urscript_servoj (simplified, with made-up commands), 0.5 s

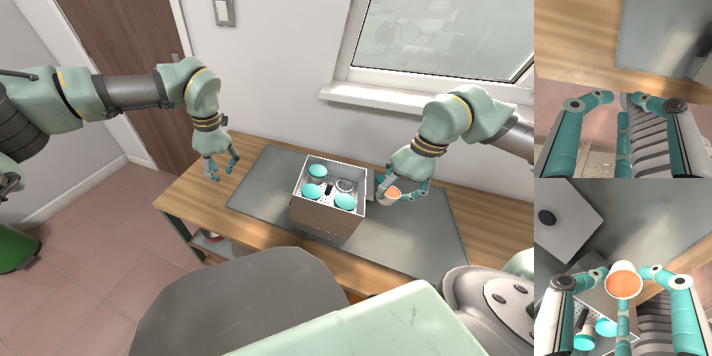R joints 73 91 -62 125 -125 121 15, 311 -454 903, 1 0 -100, -93 38 0, 48, tips 0 -31 146, 28 16 146, -28 16 146. L joints 107 12 -100 88 -105 102 -46, 497 3 933, 0 0 -100, 2 -100 0, 31, tips 0 23 146, 21 -12 147, -20 -12 146. Torso joints 264. Base. Camera 102 -25 1300, 66 -19 -73, -28 -96 0
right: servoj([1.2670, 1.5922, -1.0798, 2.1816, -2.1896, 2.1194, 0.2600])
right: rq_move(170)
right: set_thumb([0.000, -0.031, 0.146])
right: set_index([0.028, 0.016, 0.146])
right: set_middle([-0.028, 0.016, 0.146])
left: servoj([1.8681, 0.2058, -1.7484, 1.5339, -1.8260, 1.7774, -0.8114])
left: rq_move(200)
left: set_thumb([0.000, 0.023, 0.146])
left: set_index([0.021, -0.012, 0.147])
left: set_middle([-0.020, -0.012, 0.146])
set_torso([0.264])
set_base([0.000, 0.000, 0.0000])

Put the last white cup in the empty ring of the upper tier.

right: servoj([1.3706, 1.4552, -0.9662, 2.1195, -2.3557, 2.4951, 0.4035])
right: rq_move(196)
right: set_thumb([0.000, -0.019, 0.142])
right: set_index([0.012, 0.007, 0.140])
right: set_middle([-0.012, 0.007, 0.140])
left: set_index([0.021, -0.012, 0.146])
left: set_middle([-0.020, -0.011, 0.146])
set_base([0.000, 0.000, 0.0003])
